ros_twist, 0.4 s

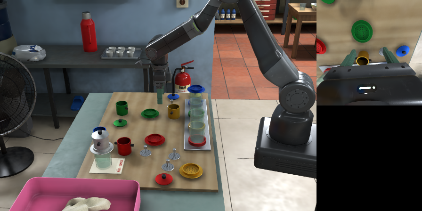R 584 -48 92, -1 0 -100, 25 -97 0, 82. Base. Camera 151 1195 748, 30 -83 -47, -95 -33 -2

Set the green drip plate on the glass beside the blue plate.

twist: {linear: {x: 0.085, y: 0.072, z: -0.076}, angular: {x: 0.00, y: 0.00, z: 0.00}}
gripper: {position: 0.082}
cmd_vel: {linear: {x: 0.000, y: 0.000}, angular: {z: 0.000}}
